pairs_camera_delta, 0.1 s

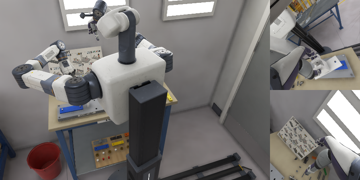R -269 -357 1305, -1 77 63, -54 -54 64, 96, tips 15 -12 123, 21 106 124, 4 106 125, -13 107 122, -28 104 102. L -426 -53 1273, -2 78 63, -60 -51 61, 38, tips 15 -18 124, 24 -71 125, 6 -72 126, -10 -43 56, -22 -42 51. Base. Camera 1015, 2 -77 -63

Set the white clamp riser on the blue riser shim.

R: position x=+0 y=+0 z=-1 | L: position x=-6 y=+18 z=-4 rotation rx=-0.2 ry=+6.6 rz=+6.1 grip=-15 thumb thumb_x=+2 thumb_y=-25 thumb_z=-6 index index_x=-1 index_y=+13 index_z=-3 middle middle_x=+0 middle_y=+13 middle_z=-5 ring ring_x=+0 ring_y=+0 ring_z=-1 little little_x=+0 little_y=+0 little_z=+0 | base forward=+0 left=+0 turn_left=+0.0
